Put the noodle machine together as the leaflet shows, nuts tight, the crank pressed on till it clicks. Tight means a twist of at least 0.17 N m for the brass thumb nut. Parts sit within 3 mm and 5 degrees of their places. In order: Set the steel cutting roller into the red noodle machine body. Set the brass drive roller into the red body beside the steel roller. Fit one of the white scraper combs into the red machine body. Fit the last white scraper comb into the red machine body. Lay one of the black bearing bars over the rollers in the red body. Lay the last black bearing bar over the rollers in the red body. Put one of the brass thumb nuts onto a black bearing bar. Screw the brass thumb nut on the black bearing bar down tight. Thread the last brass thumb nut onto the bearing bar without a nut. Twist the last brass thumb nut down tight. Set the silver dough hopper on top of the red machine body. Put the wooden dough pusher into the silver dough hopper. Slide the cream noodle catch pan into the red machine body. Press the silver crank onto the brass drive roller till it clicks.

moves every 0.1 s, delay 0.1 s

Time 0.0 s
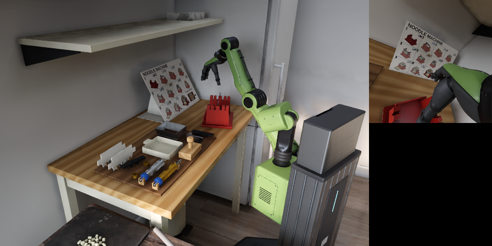C524 R532602614500600500437500577096t515488623i521606624m504606625r487607622e580612568

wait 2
Ri501500500r500489501
Ri502500500m501500500r500458494
Rm502500500r502436467
Rm502500500r503448447
Ri501500500r502476456
Rr501496478
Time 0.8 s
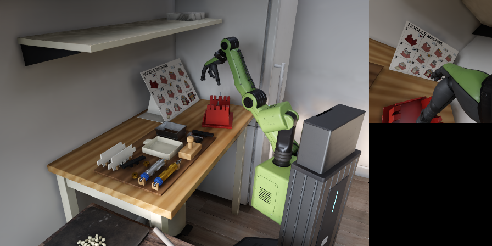C524 R532602614500600500437500577096t515488623i523606624m506606625r489543592e580612568

Rr500499493
Rt500501500i500499500m500499500r500501495
R500496501501502503500t500509501i500488501m500491500r500501496
R501491503502505507500t500511501i500485501m500488500
R502484505502508512500t500515501i500487500m500488500
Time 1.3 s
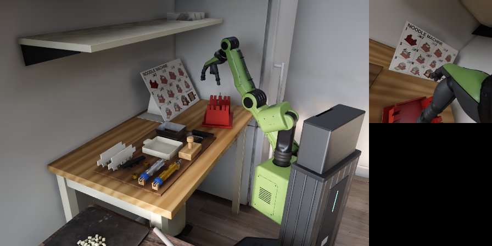C524 R532602614500600500437500578096t515489623i524604625m506606625r490540567e580613569

R504479506503511516500t500512500i500489500m500488500
R506474505504513521500t500513500i500488500m500488500
R508472505504514524500t500513500i500487500m500488500
R511471503503514525500t500512500i500490500m500488500
R514471501503513526500t500504500i500495500m500495500
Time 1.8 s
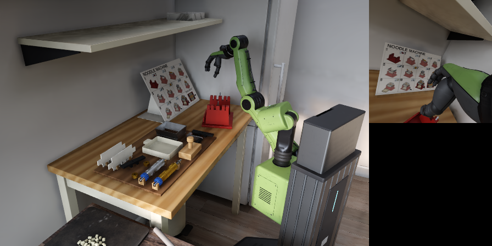C524 R534590618468594510459477588056t515511624i524580625m506584625r490540566e580618574

R515474499503512525500t500502500i500498500m500495500
R515478497503509523500t500502500m500497500
R513483496502507519500t500506499i500497499m500496499
R510488496501505513500t501521496i499489498m500490497r500500497
R505494498501502507500t500506499i500497499m500497499r500500499
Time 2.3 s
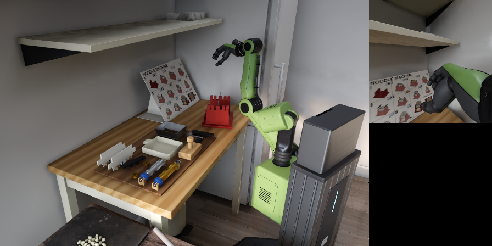C524 R540576618434571523491462592041t515518624i524574625m506575625r490540566e580624580

R502497499501501503500t500496501i500503501m500502501r500500501
hold
hold
hold
R499499500
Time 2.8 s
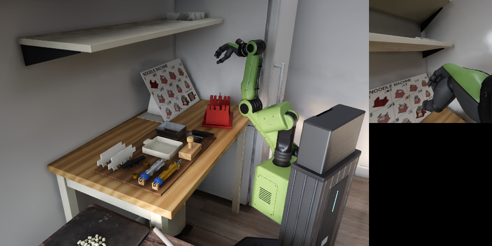C524 R541574617430566525495461592039t515520624i523574625m506574625r490540566e580625581

R500495500e500495500
R500490499e500490500
R500485499e500485500
R500481500e500481500
R500477500e501477499
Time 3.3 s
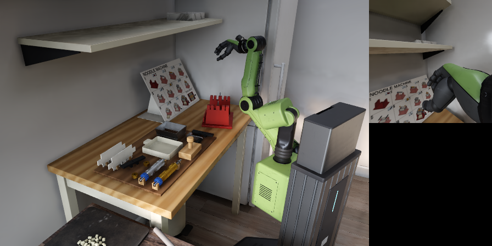C524 R541569617430567525495461592039t515520624i523574625m506574625r490540566e580621580

R500475500e502475498
R500476500e501475498
R500478500e500478500
R499478500e500478500
R499478500e500478500
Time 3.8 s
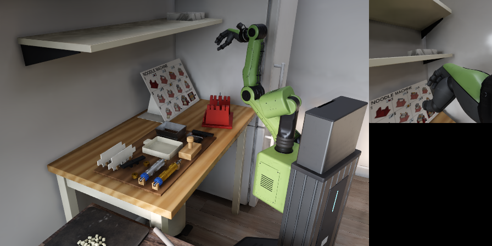C524 R541556617430567525495461592039t515520624i523574625m506575625r490540566e580609580

R500478499e500478500
R500480499e500480501
R500480500e500479500
R500480500e500480500
R500480500e500480500
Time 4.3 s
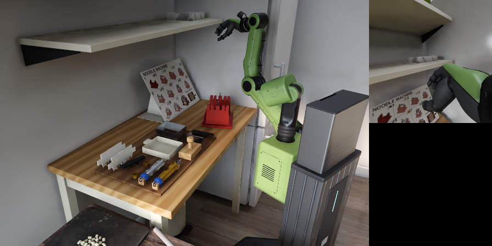C524 R541545617430567525495461592039t515520624i523574625m506575625r490540566e580597580

R500481500e500481501
R500480500e500479500
R500480500e500480500
R500481500e500481500
R500482500e500482501
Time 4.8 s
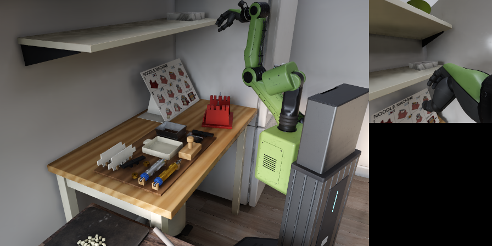C524 R541534617430567525495461592039t515520624i523574625m506575625r490540566e580586580

R500481500e500481500
R500480500e500480500
R500479500e500479500
R500479500e500479500
R500480500e500480500
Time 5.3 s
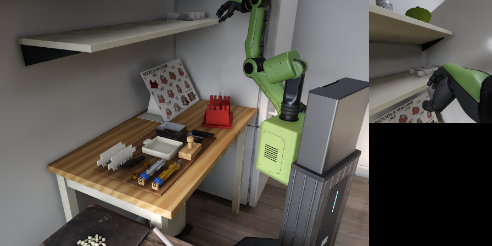C524 R541523617430567525495461592039t515520624i523574625m506575625r490540566e580576580

R499481500e499481500
R499481499e499481501
R500484499e498484502
R500488500e498488503
R500493501e499492502
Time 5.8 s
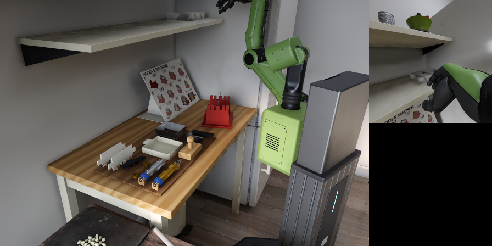C524 R541514617430567525495461592039t515520624i523574625m506575625r490540566e580566580

hold
hold
hold
R500497499
R500493499e500493499
R500489499e500489500
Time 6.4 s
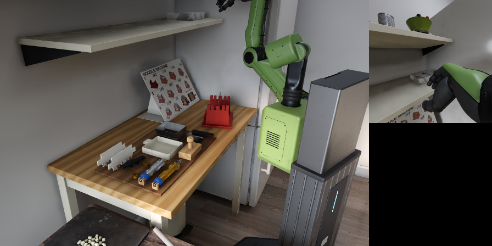C524 R541513617430567525495461592039t515520624i523574625m506575625r490540566e580564581

R500484500e500484500
R499481500e500481500
R500476500e501476499
R500473499e502472497
R500475499e502475498
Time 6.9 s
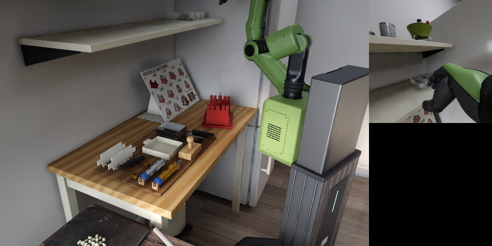C524 R541503617430567525495461592039t515520624i523574625m506575625r490540566e580555580

R500479500e500479500
R500480501e500480501
R500479501e500479500
R500480500e500480500
R500481499e500481500
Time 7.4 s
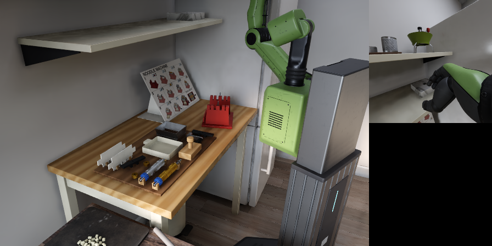C524 R541491617430567525495461592039t515520624i523574625m506575625r490540566e580543580

R500482499e500481500
R499481500e500481500
R499480500e500480500
R500481500e500480501
R500480499e500480500
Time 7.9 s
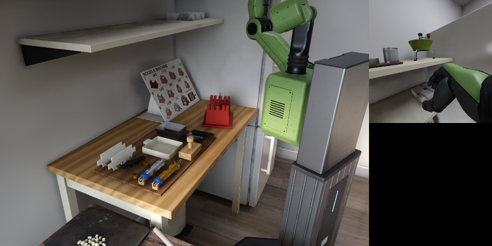C524 R541481617430567525495461592039t515520624i523574625m506575625r490540566e580532580

R500480500e500480500
R500479500e500479500
R500479500e500479500
R500479500e500479500
R500480500e500479500
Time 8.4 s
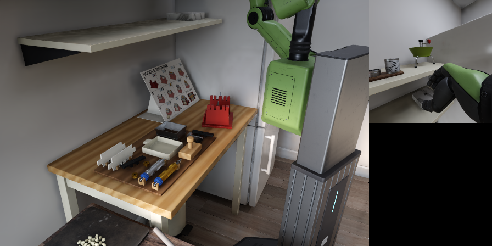C524 R541470617430567525495461592039t515520624i523574625m506575625r490540566e580521580

R500480500e500480500
R500481500e500480500
R500481500e500481500
R500481500e500481500
R500481499e500480500
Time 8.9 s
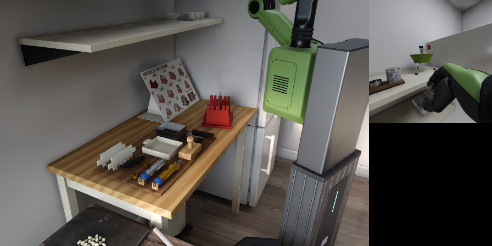C524 R541459617430567525495461592039t515520624i523574625m506575625r490540566e580511580

R500482499e499482501
R499486500e497486503
R499492500e498492503
R499497500e499497501
hold
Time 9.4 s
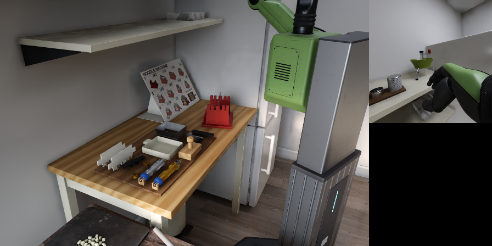C524 R541451617430567525495461592039t515520624i523574625m506575625r490540566e580503581

hold
hold
R501505507499501500500
R501513517498502499500
R502526528497503498500
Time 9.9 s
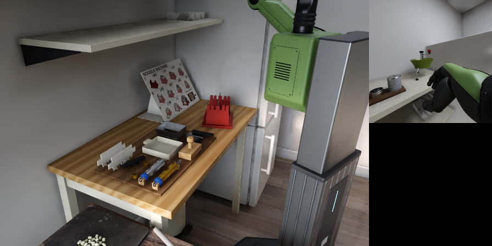C524 R541451617430567525495461592039t515520624i523574625m506575625r490540566e580503581

R503536533496504497500
R504545535495504497500
R505549534495505496500
R506551532495505496500
R507552530495505496500
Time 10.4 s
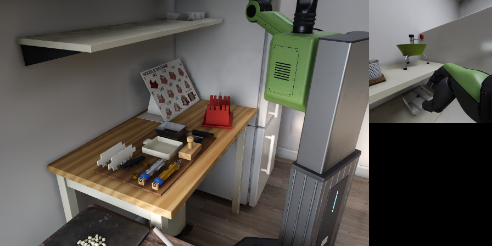C524 R543469633434571525500467594039t515520624i523574625m506575625r490540566e580518590

R508554528495505495500
R509555525495505494500
R510556522495504494500
R511557520495504493500
R512557517495504493500
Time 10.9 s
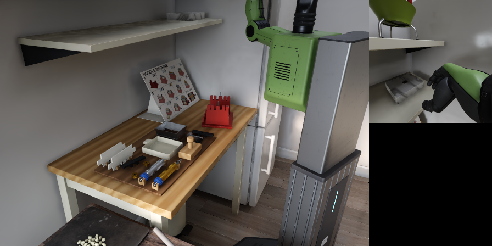C524 R547502649444580523506476597039t515520624i523574625m506575625r490540566e584540598

R513557514495504493500
R514558512495504493500
R514558510494504492500
R515558507494504492500
R516558505494503492500
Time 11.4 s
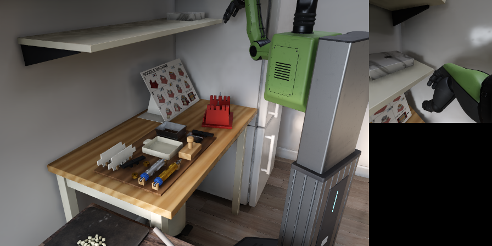C524 R554533656457588519511484598039t515520624i523574625m506575625r490540566e591562600

R516559503493503492500
R517559501492503491500
R517558499492503491500
R517558498492503491500
R517558496491503491500
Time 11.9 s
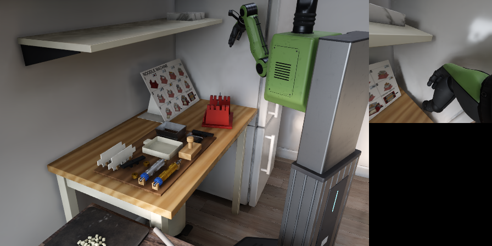C524 R563565657472596509515495599039t515520624i523574625m506575625r490540566e600581597

R517558494490503491500
R517558493489503492500
R515557493488503492500
R513553492488503493500
R510548492488503494500
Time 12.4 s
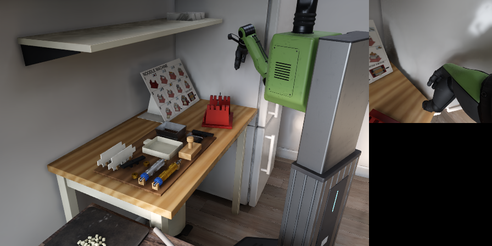C524 R572593654486599494520509598039t515520624i523574625m506575625r490540566e609595591

R507537493490502495500
R503525495493502497500
R501512497496501499500
hold
R500499500500500500500
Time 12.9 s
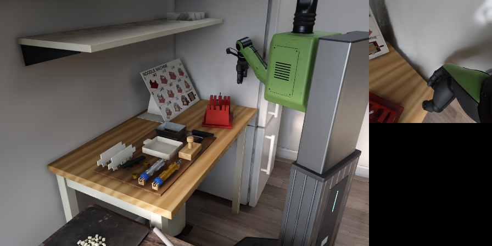C524 R576614650494597477525524594039t515520624i523574625m506575625r490540566e610600588

hold
hold
B499500506
B496500516
B493500528
B490500538
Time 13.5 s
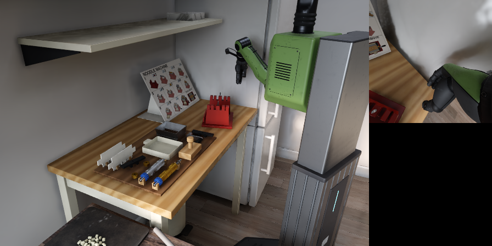C524 R574614649494597476524524594039t515520624i523574625m506575625r490540566e609600588

B487499548
R499500499 B485499557
B483499565
B482499570
B480499576
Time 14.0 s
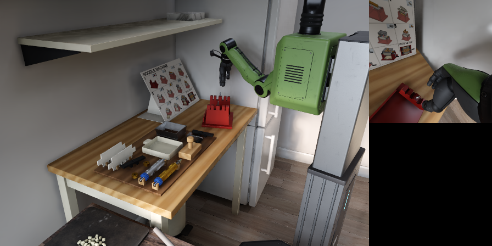C524 R548613636499597476506524597039t515520624i523574625m506575625r490540566e594600582

R500499499 B479498579
B479498581
B479498580
B480498577
B481498574
